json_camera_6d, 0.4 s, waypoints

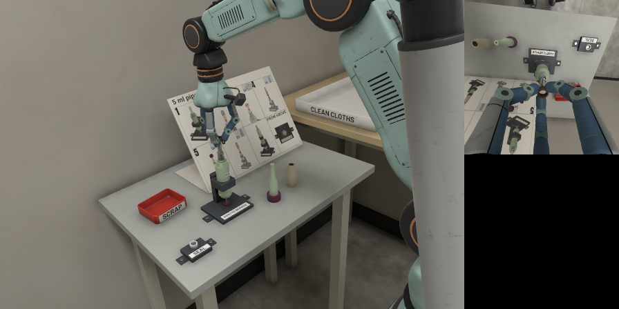R -33 -42 912, 10 88 46, -96 21 -19, 12, tips 0 -13 145, 14 7 146, -12 6 146. Base. Camera 1351, -10 -88 -46
{"arm": {"position": [-0.033, -0.042, 0.912], "rotation": [0.261, 0.420, -0.869, -0.960, 0.207, -0.188], "gripper": 0.012, "thumb": [0.000, -0.013, 0.145], "index": [0.014, 0.007, 0.146], "middle": [-0.012, 0.006, 0.146]}, "base": [0.000, 0.000, 0.000]}

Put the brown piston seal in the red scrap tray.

{"arm": {"position": [-0.034, -0.045, 0.910], "rotation": [0.260, 0.418, -0.870, -0.960, 0.208, -0.187], "gripper": 0.012, "thumb": [0.000, 0.007, 0.133], "index": [-0.014, -0.008, 0.125], "middle": [0.017, -0.007, 0.125]}, "base": [0.000, 0.000, 0.000]}
